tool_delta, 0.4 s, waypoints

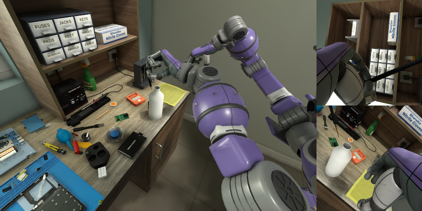R 195 320 635, 0 100 1, -92 0 39, 41, tips 15 19 125, 24 75 125, 6 75 125, -10 40 66. L -34 246 483, -93 37 7, 13 51 -85, 0, tips 18 -37 106, 19 -54 108, 6 -45 63, -10 -38 58. Camera 1337, 4 65 76, 100 -6 0

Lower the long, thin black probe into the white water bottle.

R500500500500500500501t500500500i500500500r500500500 L508430464530499542500t501490495i502510493m500500500r500500500
